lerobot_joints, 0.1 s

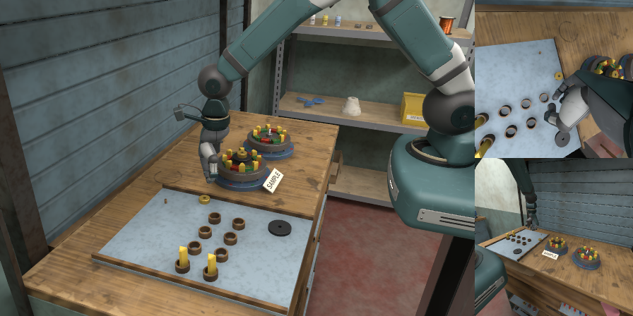R joints -12 35 101 44 70, 540 141 113, -32 51 -80, 42 -68 -60, 3, tips 18 34 106, 18 60 108, 7 44 74. Torso joints 656. Base. Camera 270 846 571, 25 -85 -46, -95 -30 3
{"j1.pos": -12.2, "j2.pos": 34.6, "j3.pos": 101.4, "j4.pos": 44.2, "j5.pos": 70.5, "grip.pos": 3, "thumb_x.pos": 17.6, "thumb_y.pos": 34.1, "thumb_z.pos": 106.5, "index_x.pos": 18.1, "index_y.pos": 59.9, "index_z.pos": 108.0, "middle_x.pos": 6.5, "middle_y.pos": 43.5, "middle_z.pos": 74.4, "t1.pos": 655.6, "forward.pos": 0.0, "left.pos": 0.0, "turn_left.pos": 0.0}

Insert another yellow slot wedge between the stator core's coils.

{"j1.pos": -19.8, "j2.pos": 35.8, "j3.pos": 99.4, "j4.pos": 44.6, "j5.pos": 90.6, "grip.pos": 3, "thumb_x.pos": 17.0, "thumb_y.pos": 33.8, "thumb_z.pos": 106.6, "index_x.pos": 18.0, "index_y.pos": 60.3, "index_z.pos": 108.0, "middle_x.pos": 6.9, "middle_y.pos": 43.5, "middle_z.pos": 74.1, "t1.pos": 655.6, "forward.pos": 0.1, "left.pos": 0.0, "turn_left.pos": 0.0}
